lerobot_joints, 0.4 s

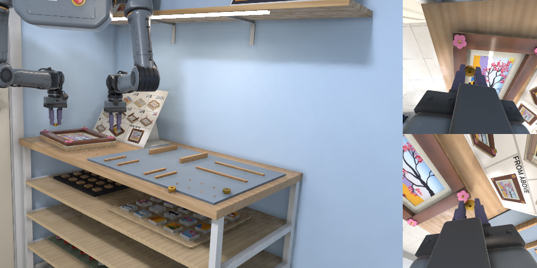R joints -23 9 -18 113 -8 -87 11, 279 -163 91, 3 -1 -100, 29 -96 2, 23. L joints -7 4 -27 100 23 -92 34, 351 120 90, -1 0 -100, 49 -87 0, 23. Torso joints 618. Base. Camera -1482 -280 402, 97 -16 -18, -15 -99 6
{"right_j1.pos": -22.6, "right_j2.pos": 9.4, "right_j3.pos": -17.7, "right_j4.pos": 112.9, "right_j5.pos": -8.1, "right_j6.pos": -87.2, "right_j7.pos": 11.2, "right_grip.pos": 25, "left_j1.pos": -7.4, "left_j2.pos": 4.4, "left_j3.pos": -27.4, "left_j4.pos": 99.9, "left_j5.pos": 23.3, "left_j6.pos": -91.8, "left_j7.pos": 33.5, "left_grip.pos": 25, "t1.pos": 618.5, "forward.pos": 0.0, "left.pos": 0.0, "turn_left.pos": 0.0}

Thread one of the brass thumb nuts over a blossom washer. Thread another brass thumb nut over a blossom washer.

{"right_j1.pos": -20.2, "right_j2.pos": 8.4, "right_j3.pos": -20.6, "right_j4.pos": 109.5, "right_j5.pos": -5.6, "right_j6.pos": -87.5, "right_j7.pos": 15.4, "right_grip.pos": 0, "left_j1.pos": -6.5, "left_j2.pos": 2.6, "left_j3.pos": -17.6, "left_j4.pos": 97.6, "left_j5.pos": 23.5, "left_j6.pos": -90.7, "left_j7.pos": 30.9, "left_grip.pos": 0, "t1.pos": 618.6, "forward.pos": -0.2, "left.pos": -0.1, "turn_left.pos": 0.0}
